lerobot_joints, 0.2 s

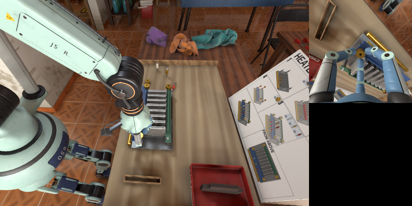R joints 0 11 114 0 45 -100, 407 -3 93, 1 0 -100, -17 99 0, 26, tips 0 -21 147, 18 11 147, -18 11 146. Torso joints 217. Base. Camera 488 -250 566, -6 63 -77, 100 5 -3
{"j1.pos": 0.4, "j2.pos": 11.0, "j3.pos": 113.7, "j4.pos": -0.2, "j5.pos": 44.9, "j6.pos": -100.0, "grip.pos": 19, "thumb_x.pos": 0.0, "thumb_y.pos": -21.2, "thumb_z.pos": 146.6, "index_x.pos": 18.3, "index_y.pos": 10.7, "index_z.pos": 146.5, "middle_x.pos": -18.4, "middle_y.pos": 10.6, "middle_z.pos": 146.1, "t1.pos": 217.5, "forward.pos": 0.0, "left.pos": 0.0, "turn_left.pos": 0.0}

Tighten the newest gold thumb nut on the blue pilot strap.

{"j1.pos": 0.3, "j2.pos": 11.1, "j3.pos": 113.7, "j4.pos": -0.2, "j5.pos": 44.9, "j6.pos": -98.7, "grip.pos": 13, "thumb_x.pos": 0.0, "thumb_y.pos": -16.2, "thumb_z.pos": 146.6, "index_x.pos": 14.3, "index_y.pos": 8.7, "index_z.pos": 146.5, "middle_x.pos": -15.4, "middle_y.pos": 8.6, "middle_z.pos": 146.1, "t1.pos": 217.5, "forward.pos": 0.0, "left.pos": 0.1, "turn_left.pos": 0.0}
